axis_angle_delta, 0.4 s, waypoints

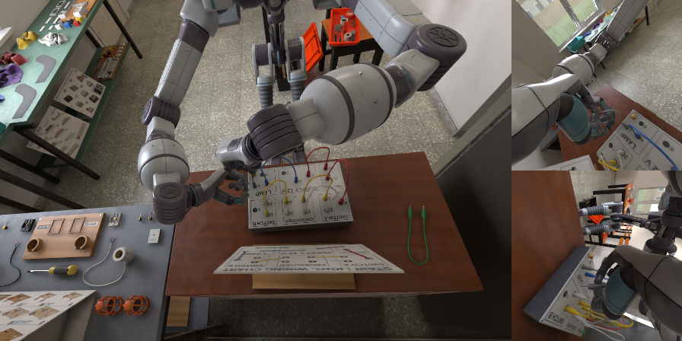R 716 -148 119, 13 82 -56, -99 8 -12, 0, tips 22 43 133, 30 67 135, 9 54 80. L 699 -144 231, 1 -1 -100, 34 94 -1, 0, tips 24 -50 134, 28 -65 136, 9 -56 79. Base. Camera 1030 -27 799, -49 -12 -86, 3 99 -16

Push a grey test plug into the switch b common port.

right position: 0.0 0.0 0.0; thumb: 0.4 1.6 -0.8; index: 0.1 -1.5 -0.9; middle: 0.0 0.1 -0.2
left position: 0.0 0.0 -0.1; gripper: 0.9; thumb: 0.0 1.3 -0.1; index: -0.2 -1.4 -0.1; middle: 0.0 0.1 1.3
base: 0.0 0.0 0.0
